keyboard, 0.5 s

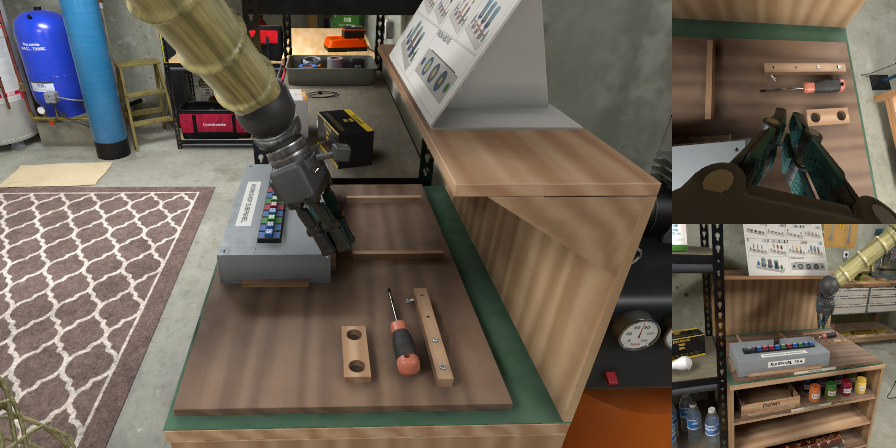R 2 414 661, 45 88 -14, -31 0 -95, 8. Camera 558, 0 50 86, 100 -1 0

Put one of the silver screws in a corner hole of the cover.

> a115 f1 w35 k1 e16 l1 x8
